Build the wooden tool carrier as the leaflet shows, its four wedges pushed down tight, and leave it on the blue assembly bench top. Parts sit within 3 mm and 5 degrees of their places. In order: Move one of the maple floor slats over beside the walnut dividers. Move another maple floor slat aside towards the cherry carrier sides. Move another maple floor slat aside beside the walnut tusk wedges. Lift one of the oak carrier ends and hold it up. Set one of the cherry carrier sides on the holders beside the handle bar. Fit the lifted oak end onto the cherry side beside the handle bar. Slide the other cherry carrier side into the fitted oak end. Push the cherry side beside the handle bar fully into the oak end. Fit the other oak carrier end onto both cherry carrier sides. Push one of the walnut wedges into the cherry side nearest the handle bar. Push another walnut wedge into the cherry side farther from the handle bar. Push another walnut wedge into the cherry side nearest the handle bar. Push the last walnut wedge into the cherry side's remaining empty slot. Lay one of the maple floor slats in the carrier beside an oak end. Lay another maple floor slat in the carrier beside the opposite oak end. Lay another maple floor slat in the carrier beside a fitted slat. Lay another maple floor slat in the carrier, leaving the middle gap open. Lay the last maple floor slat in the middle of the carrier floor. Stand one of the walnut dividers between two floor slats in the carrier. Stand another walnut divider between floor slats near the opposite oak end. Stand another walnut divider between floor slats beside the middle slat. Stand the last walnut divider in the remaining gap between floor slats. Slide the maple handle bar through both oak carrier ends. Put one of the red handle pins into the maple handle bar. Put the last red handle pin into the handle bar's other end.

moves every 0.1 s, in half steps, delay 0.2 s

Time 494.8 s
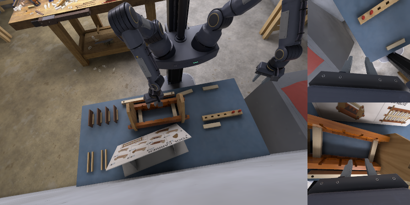C565 R481711342481597483416475453038e464585379 L635694363500600500410500545038e626582419

R610488578502468493500
R610500580502470493500
R612510579502470493500
R611518574504470493500e573518472
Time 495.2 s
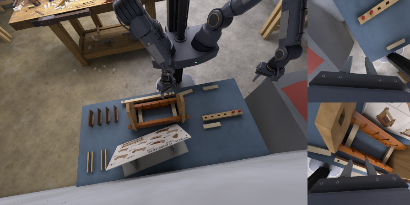C565 R500707355489598481427479435038e470582382 L635694363500600500410500545038e626582419

R616522568504468493500e581526468
R620526559506464490500
R621530548506460490500
R623534540506456492500
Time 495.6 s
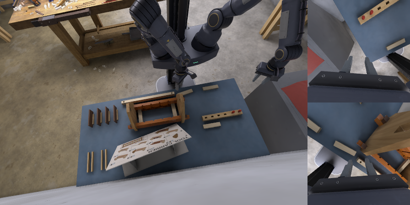C565 R527711372499598482445484418038e491586375 L635694363500600500410500545038e626582419

R628538534506452492500
R626540525508452490500
R625542514510448489500
R615540509510450491500
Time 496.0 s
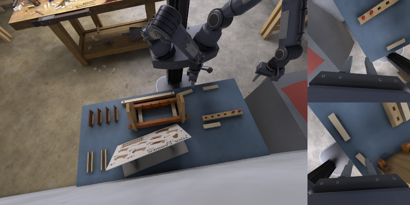C565 R553718379509599488473491404038e508597369 L635694363500600500410500545038e626582419

R598536505509456494500
R575526504507466496500e524570471
R550518502503478497500e513552478
R525508502501488498500e508528490
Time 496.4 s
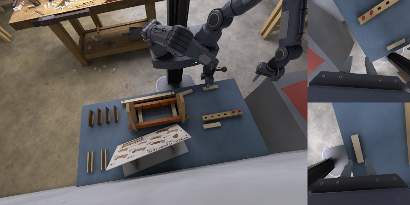C565 R576726381516599499506498400038e516613362 L635694363500600500410500545038e625582419

hold
R500500500
hold
hold
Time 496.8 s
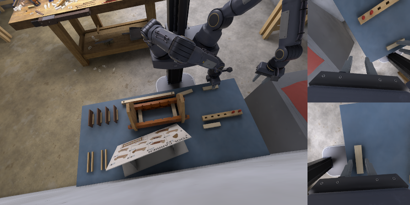C565 R581728381517599502514500401038e518617361 L635694363500600500410500545038e625582419

hold
hold
R496498501
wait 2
R497500503
